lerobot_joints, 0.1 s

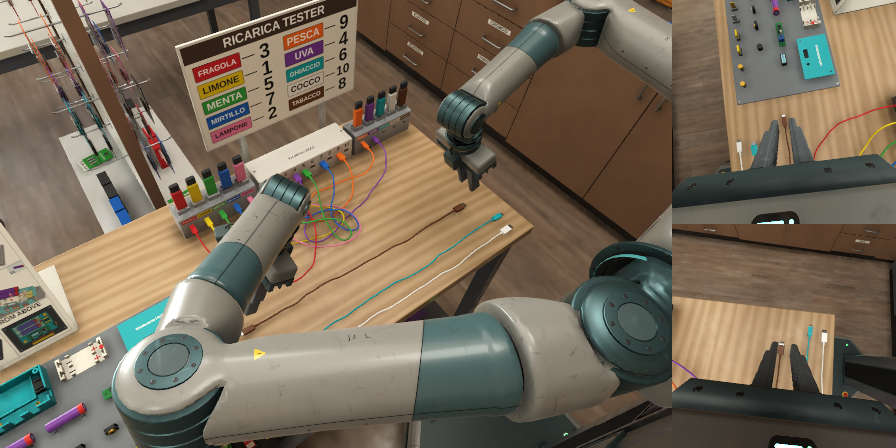R joints 93 13 -107 111 -90 97 9, 486 -79 111, 0 -39 -92, -100 2 0, 23. L joints 98 68 -114 119 -111 91 -38, 492 495 108, 1 39 -92, 100 -2 1, 19. Torso joints 800. Base. Camera 83 579 876, 49 -34 -80, -56 -83 1
{"right_j1.pos": 92.6, "right_j2.pos": 13.0, "right_j3.pos": -106.5, "right_j4.pos": 110.8, "right_j5.pos": -90.2, "right_j6.pos": 96.8, "right_j7.pos": 8.7, "right_grip.pos": 18, "left_j1.pos": 97.5, "left_j2.pos": 68.1, "left_j3.pos": -114.1, "left_j4.pos": 119.2, "left_j5.pos": -110.8, "left_j6.pos": 91.3, "left_j7.pos": -37.7, "left_grip.pos": 15, "t1.pos": 799.5, "forward.pos": 0.0, "left.pos": 0.0, "turn_left.pos": 0.0}

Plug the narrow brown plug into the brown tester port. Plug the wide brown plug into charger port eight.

{"right_j1.pos": 91.6, "right_j2.pos": 12.5, "right_j3.pos": -107.2, "right_j4.pos": 110.2, "right_j5.pos": -91.3, "right_j6.pos": 96.2, "right_j7.pos": 8.8, "right_grip.pos": 18, "left_j1.pos": 96.4, "left_j2.pos": 68.1, "left_j3.pos": -114.5, "left_j4.pos": 118.8, "left_j5.pos": -111.8, "left_j6.pos": 90.2, "left_j7.pos": -37.5, "left_grip.pos": 15, "t1.pos": 799.4, "forward.pos": 0.0, "left.pos": 0.1, "turn_left.pos": 0.0}
